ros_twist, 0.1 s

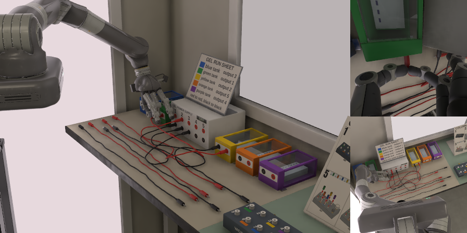R 481 461 822, 20 -29 -94, 31 -89 34, 0, tips 0 -14 159, 30 94 177, 0 8 160, -30 95 176. Base. Camera 292 -1493 1590, 13 92 -36, 99 -14 -1

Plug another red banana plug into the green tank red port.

twist: {linear: {x: 0.024, y: 0.008, z: 0.000}, angular: {x: 0.00, y: 0.00, z: 0.00}}
gripper: {position: 0.000}
thumb: {thumb_x: 0.000, thumb_y: 0.000, thumb_z: 0.000}
index: {index_x: 0.000, index_y: 0.000, index_z: 0.000}
middle: {middle_x: 0.000, middle_y: 0.000, middle_z: 0.000}
ring: {ring_x: 0.000, ring_y: 0.000, ring_z: 0.000}
cmd_vel: {linear: {x: 0.000, y: 0.000}, angular: {z: 0.00}}
